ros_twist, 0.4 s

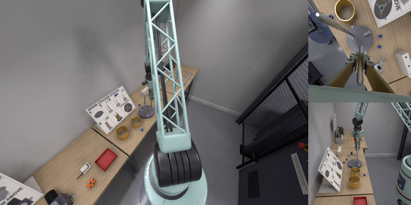R 485 -517 195, 0 -1 -100, 82 -57 1, 11. Camera 25 141 908, 39 -60 -70, -84 -54 0

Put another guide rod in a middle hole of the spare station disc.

twist: {linear: {x: -0.001, y: 0.002, z: 0.002}, angular: {x: 0.01, y: 0.01, z: -1.52}}
gripper: {position: 0.000}
